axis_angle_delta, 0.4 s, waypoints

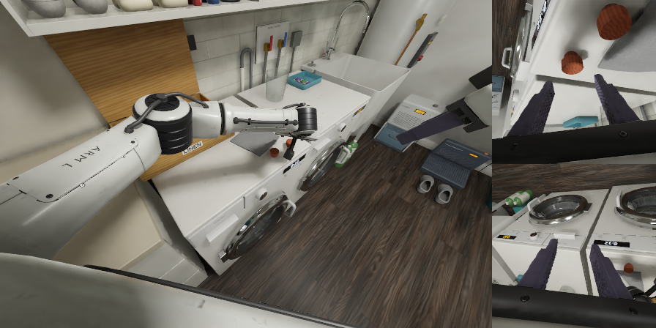R 493 -299 260, 50 0 -86, -50 82 -29, 52. L 682 -75 62, 69 -6 -72, 8 100 0, 65. Base. Camera 146 14 482, 64 12 -76, 18 -98 0

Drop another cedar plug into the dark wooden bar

right position: 0.0 0.0 0.0
left position: -0.3 0.1 -2.8; rotation: -0.08 0.97 0.22 0.1; gripper: 5.8
base: 0.0 0.0 0.0
